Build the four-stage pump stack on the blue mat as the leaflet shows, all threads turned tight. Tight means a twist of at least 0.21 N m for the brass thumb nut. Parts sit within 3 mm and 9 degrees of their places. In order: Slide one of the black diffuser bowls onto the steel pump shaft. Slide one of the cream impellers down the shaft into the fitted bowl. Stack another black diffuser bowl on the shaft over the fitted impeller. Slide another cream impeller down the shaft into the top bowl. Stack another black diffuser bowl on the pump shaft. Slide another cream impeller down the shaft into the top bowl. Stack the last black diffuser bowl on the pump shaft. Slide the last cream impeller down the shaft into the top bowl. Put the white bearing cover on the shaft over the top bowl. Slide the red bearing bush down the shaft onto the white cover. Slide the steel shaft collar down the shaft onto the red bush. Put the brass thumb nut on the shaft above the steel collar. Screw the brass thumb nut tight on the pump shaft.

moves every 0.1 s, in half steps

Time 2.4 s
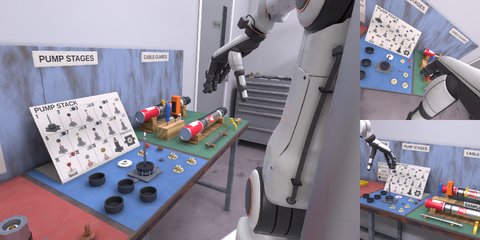C517 R541533441500600499437501578136t521485675i530648677m506649678r482650673l460647646e549480318

hold
Ri499500500m500498500
Ri497500500m500473498r500485502l500497502
Ri494500500m501437479r501441491l502469509
Ri493500499m502423446r502417458l509424494
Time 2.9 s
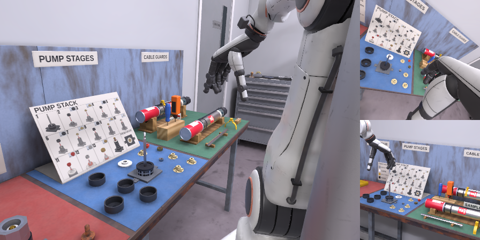C517 R541533441500600499437501578118t521484675i525648677m506599666r483607670l462626654e549480318

Rm503446439r503430425l510414454
Rm502478457r502469435l506446436
Rm501495484l501487452
R500500500m500499491r501500491l499502479
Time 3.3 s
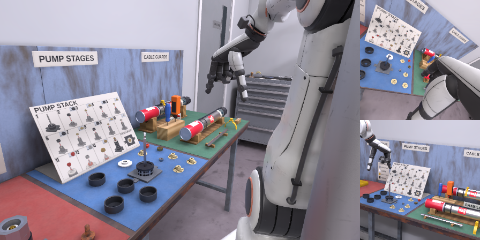C517 R541532441500600499437501578097t521484675i522643678m509562611r485557596l469555591e549480318

Ri500501500m500500494r501500497l501502491
R490504502t500506501i500496500
R475508507t500511501i500490500
R455514520t500513501i500488500
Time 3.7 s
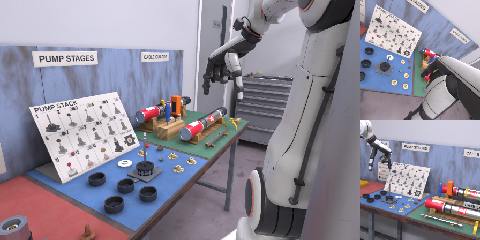C517 R537534443500600499437501578084t522493676i522635678m509562606r486557594l470556585e550480318

R436520534499500502500t500513500i500489499
R419528538498498504500t500512500i500488500
R406532532497498507500t500512500i500488500
R402534517496498509500t500513500i500487499
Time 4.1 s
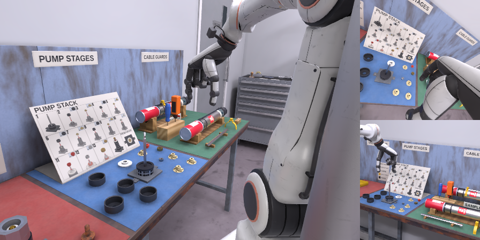C517 R519540450498600496436502577061t522509677i522620678m509562606r486557594l470556585e554478326

R401536504495498511500t500512500i500489495
R402538491495498511500t500510499i499495499
R401538482493498512500t500505498i499497499
R401540478492498514500t500506500i500491498m500500497r500501498l500500498
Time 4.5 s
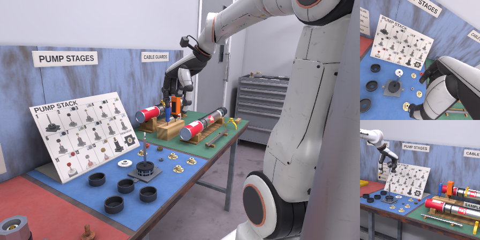C517 R497549447492599490435502576045t522520675i521611675m509562606r486557594l470556584e556477332

R402540476492498514500t500500501i500499498m500500499r499500500l500499500
R405538473492498514500t500502498i500502500r500500501l500500501
R405538473492498514500t500507500i500498500m500500499r500500499l501500499
R404540470492498514500t500500499i500501500m500500501r500500501l501500500
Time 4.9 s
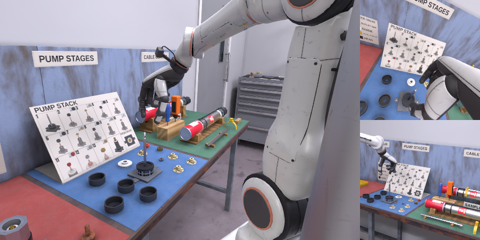C517 R475557441484597483433502574038t522525675i521607674m509562604r486557593l470556584e555477338

R406540471492498514500t500501500i500499499r499500500
R404540470492498514500t500504500i500496499m500500498r500501498l500500498
R404540470493498512500t500510500i501491499m500500495r500500496l501500496
R405538473495498513500t500507500i501493499r500500496l501501496
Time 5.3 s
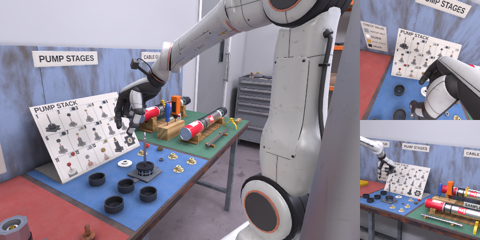C517 R453566435478595477431502573030t522531675i522602673m509562601r486557590l470556581e550477346

R403538479495498511500t501502500i501498500m500500495r500500496l501501496
R407538483496500509500t500498500i500501500m500500496r500500496l501501496
R416536488i500502500m500500496r500501496l500501497
R433526494t500498500m501500496r500501496l500501497
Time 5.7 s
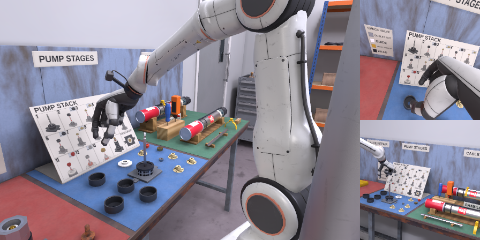C517 R434575432475593474431501572031t522530675i522602673m509562596r486557585l470557577e542478355

R452518495i500501500m501500496r500501496l500501497
R477506499i500501500m500500496r500501496l500501497
R492500499t500499500m500501496l500501497
Rr499502498l500501498
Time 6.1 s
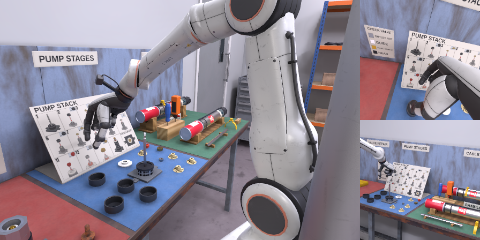C517 R428576431474593474431500572032t522529675i522603673m509562591r486558581l469558573e538479358

R503498499499500502500m500502498r499502498l500501499
hold
Rr500502499
R503502499
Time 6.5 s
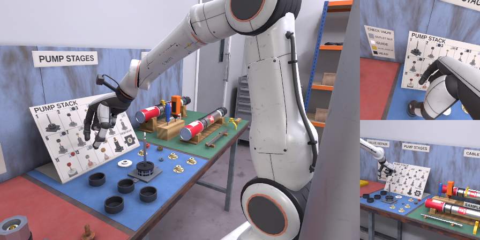C517 R428576431473593474431500572034t522529675i522603673m509564589r486561580l469559572e538479358

R503512499e500516500
R503528499e500532500
R503542499e500540500
R502548501e497542503
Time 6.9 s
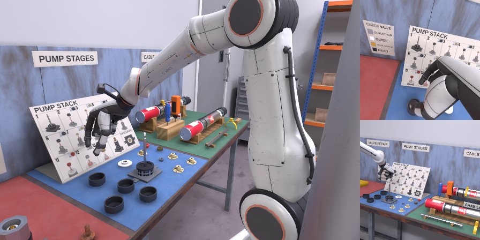C517 R428584431473593474431500572034t522529675i522603673m509564589r486561580l469559572e538485358

R502548501e497542503
R503542499e500540500
R503536499l499500500e501540498
R503534499e501540498
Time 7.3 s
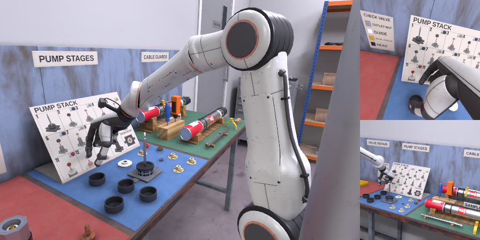C517 R428594431473593474431500572034t522529675i522603673m509564589r486561580l468559572e538494358

R503538499e500540500
R503540499l501500500e500540500
R501538498e500540500
R500534500e500540500
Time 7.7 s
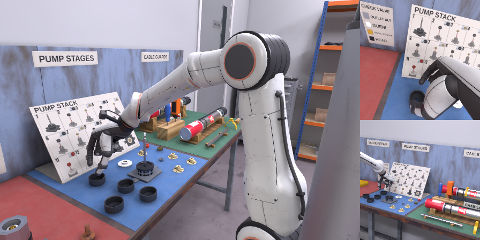C517 R428603431473593474431500572034t522529675i522603673m509564589r486561580l468559572e538503358

R502532501i500501500e501540498
R503522499l501500500e503536497
R503506499
hold
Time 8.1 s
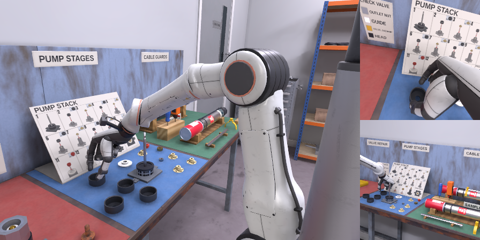C517 R429606431473593474431500572034t522529675i522604673m509564589r486561580l469559572e538510357

hold
hold
hold
R504508500
R506516500t499492499i499505497m500498516r501496514l501496513
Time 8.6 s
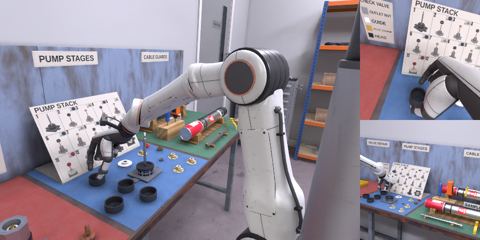C517 R429607431473593474431500572034t522529675i522604673m509564589r486561580l469559572e538510358

R506524500t499496493
R504526500t500499500i500501500m500499512r500497510l500498509
R502522501t500497502i500501500r499500503l501500502
R502512501t500498501i500498494m500500501r499500501
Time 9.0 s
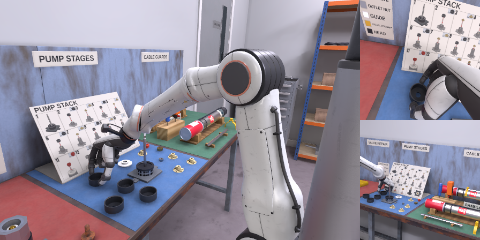C517 R429613431473593474431500572039t522524674i522607671m509562605r486557593l469556584e537510359

R503506499t500502492i500498492
R501502498t499503492
Rt500505491i500499500
Rt500504499i501495499m500500498r500500499l500500499
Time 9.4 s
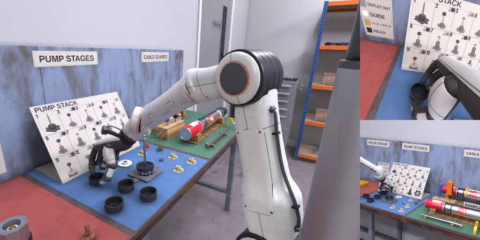C517 R429614431473593474431500572036t521527666i522605664m509562605r486557594l470556585e536510360

Rt500508500i501491497m500499495r500500496l500500496
Rt500508501i501491496l501500496
Rt501509498i501493497m500500495r500500496l501501496
Rt501507498i501495498m500500495r500500496l501501496
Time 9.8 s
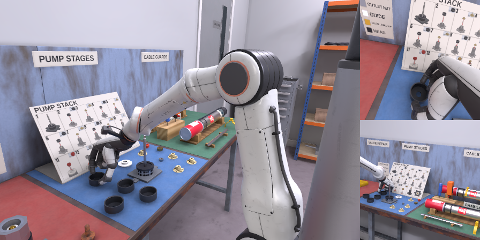C517 R429614431473593474431500572033t521527667i522602662m509561600r486557589l470556580e536510360

R504498500t501506498i500496499r500501496
Rt501505499i501497499m500500496r500501496l500501497
R503496499t500504499i500497499m500500496r500501496l500501497
Rt500503499i500498499m500500496r500501496l500501497
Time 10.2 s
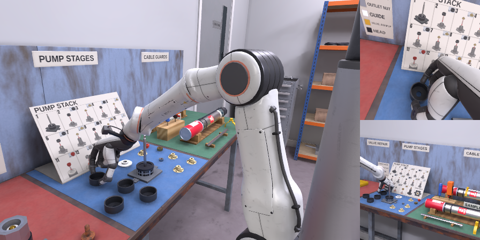C517 R429614431473593474431500572033t521528666i522603662m509562595r486558585l470557577e537510359

Rm500501497r499502498l500501498
Rt501502500i500498500m500501500
Ri500499500m500501502r499501502l501500502
Rt501501500m500500504r500500503l501499503
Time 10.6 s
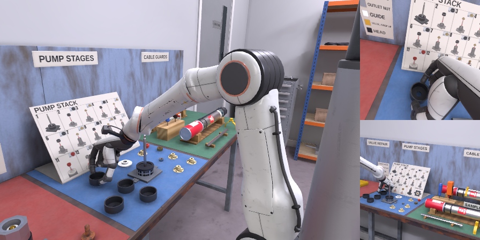C517 R429613431473593474431500572035t522527666i522604662m509562593r486559583l469558575e537510359

R503494499m500500504r500499503l501499503
R504484500r500499502
R511466500t500502498i501498498m500500502l501499502
R519448501
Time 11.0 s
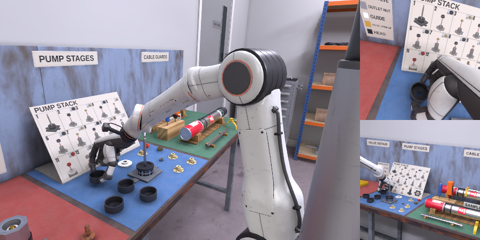C517 R430611431473593474431500572035t522527666i522604662m509562597r486558586l470557578e538510358

R530432502
R540422504m500500501r500500501
R549414508t500501500i500499500m500500502r500500502l500500501
R552414511l500500502
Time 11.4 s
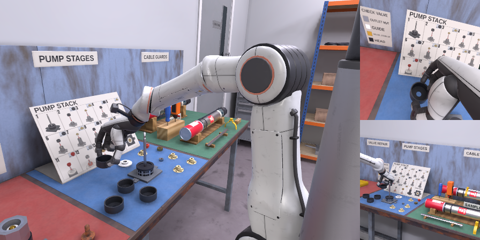C517 R438594432472593475431499573035t522527665i523604661m509562598r486558587l470556579e545508351

R550414515t500501500m500500502r500500502
R549416518m500500502r500499502l501500502
R552420522t500501500m500500503r500499502
R556424528
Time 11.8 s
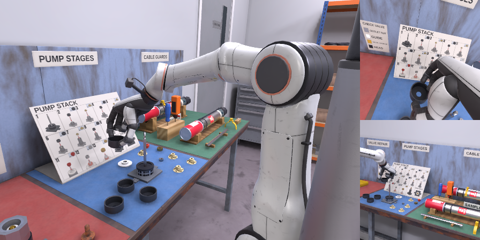C517 R449576436472593475431499573035t522526665i523604661m509562601r486557590l470556581e550507346

R560438534r500500502l500500501
R564456540
R565476541m500500501
R564494538l501499501
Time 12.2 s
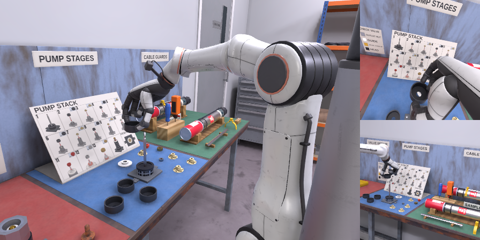C517 R462566444472593474431500573036t522526665i523604661m509562603r486557592l469556582e551507347

R554504531
R536508522
R521506511
R509504504
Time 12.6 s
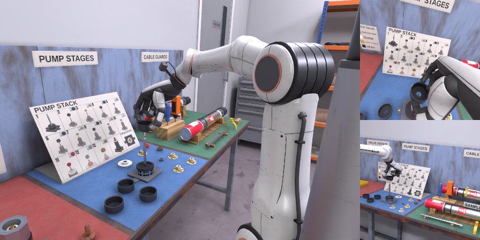C517 R471567449472592474431500572036t522526665i523604661m509562603r486557592l470555583e551507348

hold
hold
hold
R498500499501500498500
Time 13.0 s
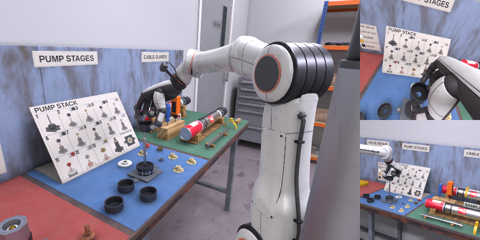C517 R471568450473593474431500572036t522526665i523604661m509562603r486557592l470555583e551507349

R494502500
R494504500
R498508499
R503518499
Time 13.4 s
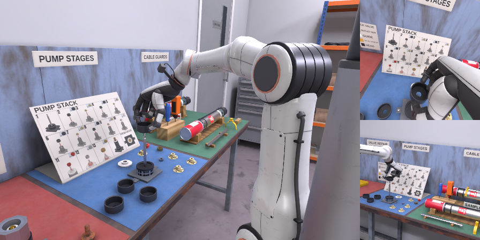C517 R470569450474593474431501572036t522526665i523604661m509562603r486557592l470555583e550507349

R503528499
R501534498
R501542498
R501552498
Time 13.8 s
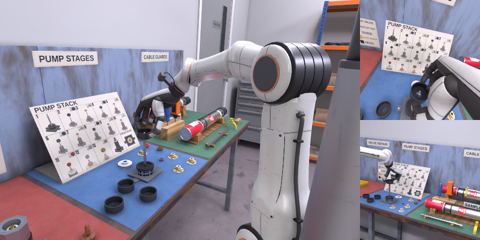C517 R470577450474593474431501572035t522526665i523604661m509562603r486557592l470555583e550507350

R503562499
R503568499
R502572501
R500570500
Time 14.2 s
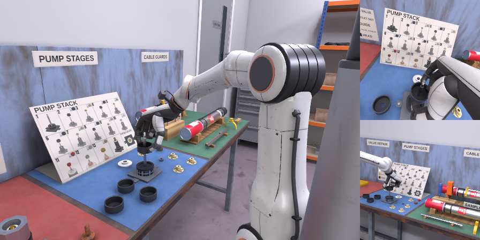C517 R470591450474593474431501572035t522526665i523604661m509562603r486557592l470555583e549508352

R501566498
R501554498
R503542499
R503524499
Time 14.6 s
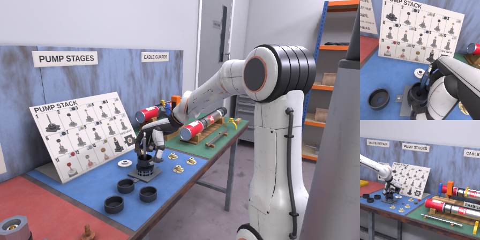C517 R470604450474593474431501572035t522526665i523604661m509562603r486557592l470555583e548508356

hold
R501500498501500498500
hold
hold
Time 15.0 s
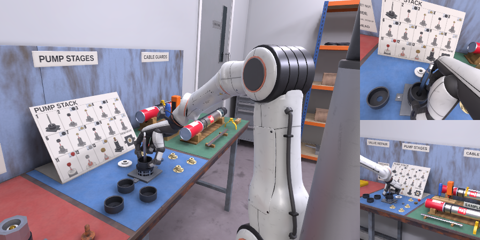C517 R470605450474593474431501572035t522526665i523604661m509562603r486557592l470555583e548508356

Rt500501500
Rt500501500i499500500
Rt500499501i500501501
Rt500498503i500502503
Rt500499504i500502505
Rt499498506i499505510
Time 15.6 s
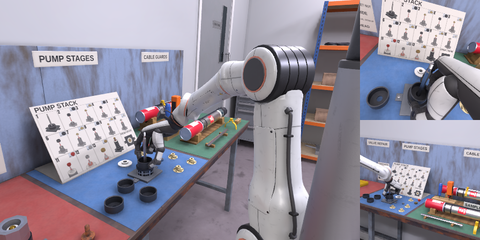C517 R470605450474593474431501572038t522524668i522606664m509562603r486557592l470555583e548508356

Rt499497506i499505510m500500501r500500501l500500501
Rt499493505m500500502
Rt500499501r500500501
Rr500500501
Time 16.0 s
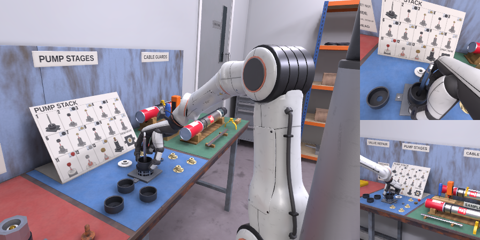C517 R470605450474593474431501572046t521519674i521611674m509562605r486557593l470555584e548508356

R502496501t501501499
R502488501t501501499
R504476502i500497495
R507464509500502500500t500505495i501492485
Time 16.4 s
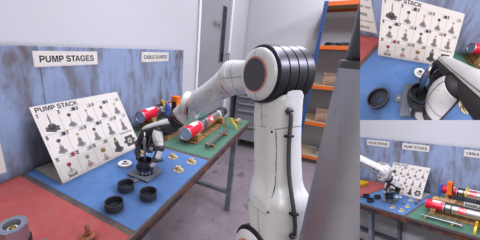C517 R470603450474593474431501572043t522522673i521610673m509562605r486557594l470555584e548508355

R510458522500504500500t501509486i502489483
R508462538500508500500t502511483i502490489
R501474555500512500500t502510487i502490496
R491488572499516502500t501509495i501495500
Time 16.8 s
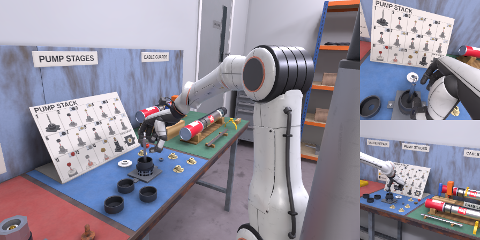C517 R472596456473593475434501575026t523533658i524597657m509562605r486557594l470555584e547509358

R482500584501520503500t501507499i501495500
R478514588502524501500i500497500
R474526582504524502500t500503500
R473540580504524502500t500501499i500497499m500500499r500500499
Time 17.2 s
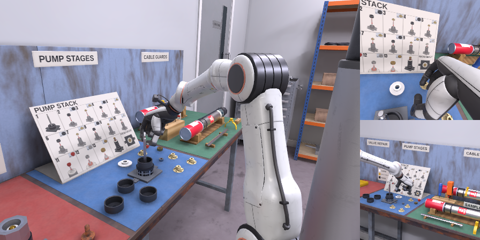C517 R466598477469593480448501586014t524542655i525591656m509562605r486557594l470555584e543512371

R473550573504522502500t500499500i500499500m499500500r500500501
R478554562504518502500t500500499i500498499r499500500
R483550545504512502500t501505498i501495498m500500497r500500497l500501497
R488538528t500501500i500501500m500500501r500500501l501500500
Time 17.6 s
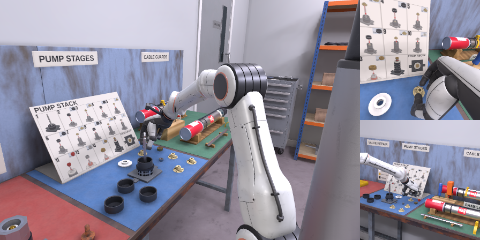C517 R461610492466593484459501591011t524543654i525589655m509562604r486557593l470556584e537518382

R494526515r500500501
R498512504
Rl500500501
R501498498
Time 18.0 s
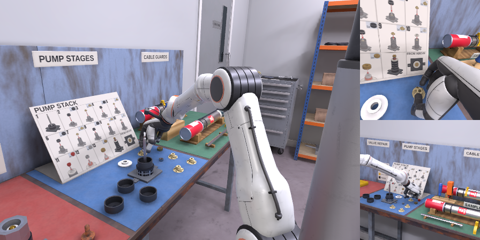C517 R460613494466593485460500592013t524543655i525591656m509562606r486557594l470555584e536520384

hold
hold
R499504502502500501500
R498508506t500503500i500498500
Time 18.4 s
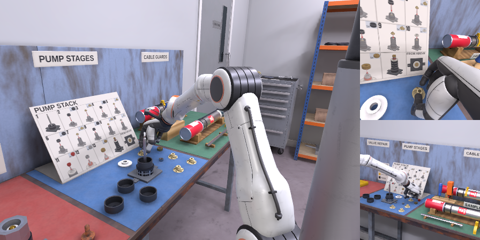C517 R460614494465593486460499592013t524543655i525591656m509562606r486557594l470555585e536520384

R498514506t500502500i500499500m500500499r500500499l500500499
R499516502t500504499i500497499m500500496r500500496l501501497
R500514500t500499500i499500500m500500501r500500501l501500500
R501508498t500501499i500498499m500500499r500500499l501500499
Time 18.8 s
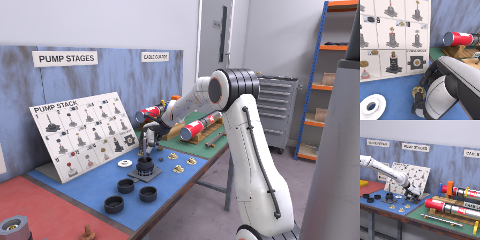C517 R460618495465593486460499592009t524545654i525589656m509562604r486557593l470556583e536521386

R501502498t500500501i500499501m500500502r500500502l500500502
R501500498t500504501i500496501l500500501
Ri500496501
Rt500504500i501495500
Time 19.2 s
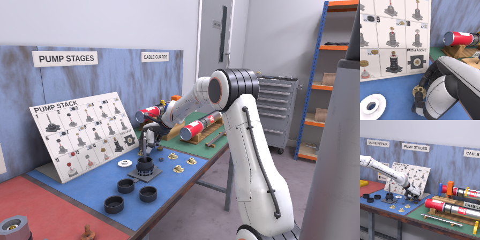C517 R460618495465593486460499592004t525548655i525586657m509562605r486557594l470556584e536521386

Rt500498500i501494500
Rt500500499i500498499r500500499
Rt500502498i500498498m500500496r500500496l501500497
R501490498t500503499i500500499l501500496
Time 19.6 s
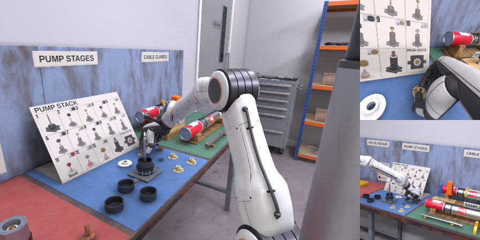C517 R460618495465593486460499592004t525548654i525584656m509562603r486557591l470556583e535521386

R503476497t500503499i500498499m500500495r500500496
R507454490m500500496r500501496l500501497
R510438482500498500500t500502500m500500496
R516422472500494500500l500501498
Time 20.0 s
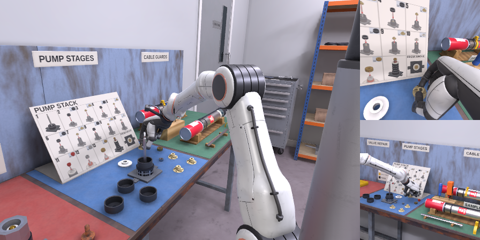C517 R461608492465593486459498591003t525548654i525584656m509562597r486558587l470557579e537518382

R520416463500490500500
R522412457500486500500t500503499r500501499
R521416455499484497500i500497499m500501499r500501498l500500499
R521416450498484499500t501504499m500501498r499501497l500501498
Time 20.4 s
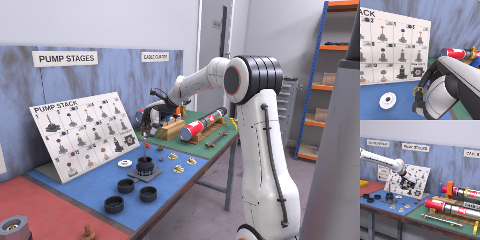C517 R466589483467593484451498587003t524549655i525584657m509562596r486558586l469557578e542513373

R519418445498484499500i501496499m500501497l500501497
R519424439498484499500m500500497r500501497
R516432431498484499500t500504498m500500497
R514448421496484498500r500501498l501501499
